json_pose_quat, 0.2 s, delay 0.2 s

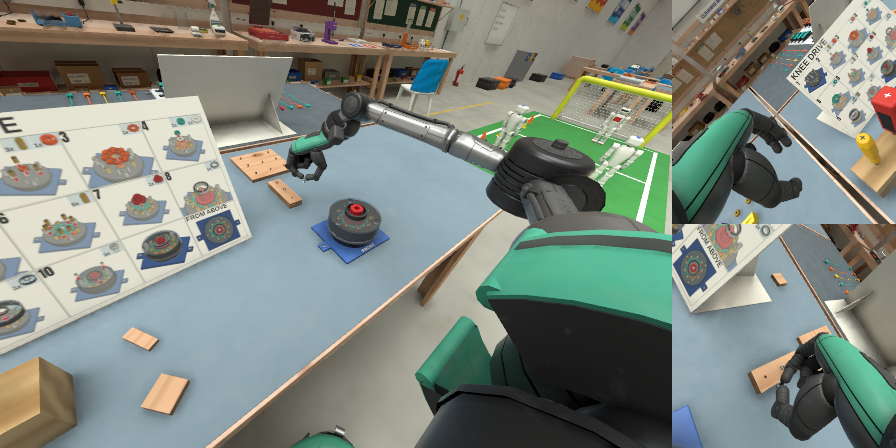R 590 -390 885, 0 0 -100, 83 56 0, 0, tips 18 35 107, 19 54 108, 7 44 64, -10 42 57, -22 41 52. L 403 348 1120, 17 -6 -98, -92 34 -18, 40, tips 15 -19 125, 23 -75 126, 6 -74 125, -10 -41 66, -21 -39 60. Base. Head -42 33. Camera 156 -59 1231, 50 -56 -66, -65 -75 14
{"right": {"position": [0.590, -0.390, 0.885], "rotation": [0.001, 0.468, 0.884, -0.002], "gripper": 0.000, "thumb": [0.018, 0.035, 0.107], "index": [0.019, 0.054, 0.108], "middle": [0.007, 0.044, 0.064], "ring": [-0.010, 0.042, 0.057], "little": [-0.022, 0.041, 0.052]}, "left": {"position": [0.403, 0.348, 1.120], "rotation": [0.052, -0.571, 0.816, -0.074], "gripper": 0.040, "thumb": [0.015, -0.019, 0.125], "index": [0.023, -0.075, 0.126], "middle": [0.006, -0.074, 0.125], "ring": [-0.010, -0.041, 0.066], "little": [-0.021, -0.039, 0.060]}, "base": [0.000, 0.000, 0.000], "head": [-0.728, 0.579]}

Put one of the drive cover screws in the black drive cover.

{"right": {"position": [0.513, -0.435, 0.907], "rotation": [-0.001, 0.469, 0.883, -0.004], "thumb": [0.018, 0.039, 0.105], "index": [0.019, 0.050, 0.106], "little": [-0.021, 0.041, 0.053]}, "left": {"middle": [0.005, -0.074, 0.125]}}
